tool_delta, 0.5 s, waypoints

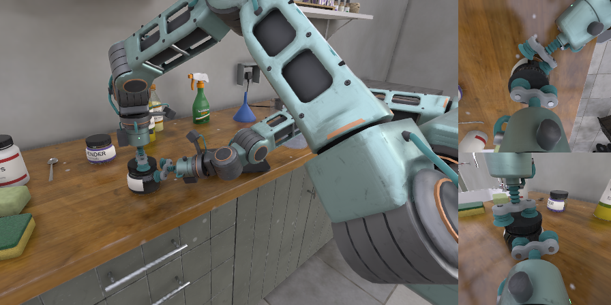R -180 345 591, -96 22 17, 11 -26 96, 0. L -215 314 566, 0 100 1, 39 1 -92, 0. Camera 392, 1 44 90, 100 -2 0

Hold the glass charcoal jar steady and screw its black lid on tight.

R499500501498499500500 L492495503499501623500
